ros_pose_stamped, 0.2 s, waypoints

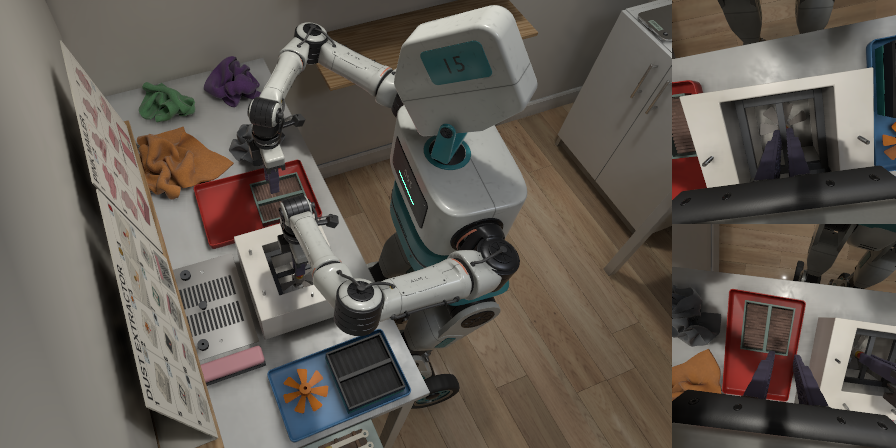R 424 -219 173, 0 1 -100, -9 100 1, 34. L 405 1 84, 0 0 -100, -9 100 0, 11. Base. Camera 541 709 1386, -17 -52 -84, -96 26 3
right_pose: {position: {x: 0.4241, y: -0.2189, z: 0.1733}, orientation: {x: 0.043, y: -0.999, z: -0.003, w: 0.001}}
right_gripper: {position: 0.0341}
left_pose: {position: {x: 0.4055, y: 0.0005, z: 0.0845}, orientation: {x: 0.046, y: -0.999, z: -0.001, w: 0.000}}
left_gripper: {position: 0.0109}
base: {forward: 0.0000, left: 0.0000, turn_left: 0.000}

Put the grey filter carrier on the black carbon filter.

left_pose: {position: {x: 0.4055, y: 0.0005, z: 0.1025}, orientation: {x: 0.046, y: -0.999, z: -0.001, w: 0.000}}
left_gripper: {position: 0.0001}
